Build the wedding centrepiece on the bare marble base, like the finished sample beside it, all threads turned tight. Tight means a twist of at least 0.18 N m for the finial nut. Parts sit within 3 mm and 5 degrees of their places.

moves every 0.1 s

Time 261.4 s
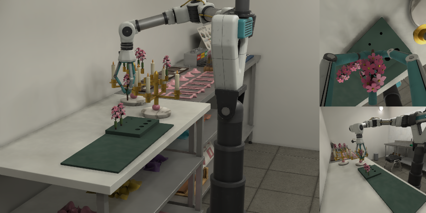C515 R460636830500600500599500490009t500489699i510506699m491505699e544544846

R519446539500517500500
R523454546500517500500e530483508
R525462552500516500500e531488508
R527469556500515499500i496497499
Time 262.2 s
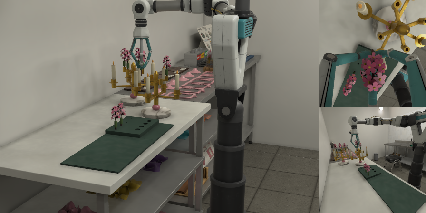C515 R476614866500600499589500455009t500489699i510505699m491505699e563537851

R529483561501517500500
R528487559501517500500
R526494554501515500500e504500501
R521502542501512500500
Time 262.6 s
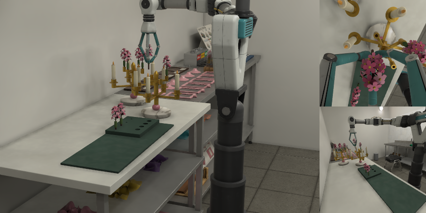C515 R483611884500600499581500441009t500489699i510505699m491505699e568538852

R514511528501509500500
R508513514
R504510505
hold
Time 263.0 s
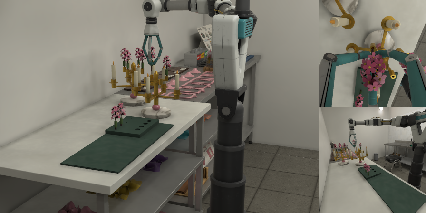C515 R487615892500600500576500435009t500489699i510505699m491505699e568539852

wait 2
R500498498
hold
R500501498501500499500
R500506497501500498500
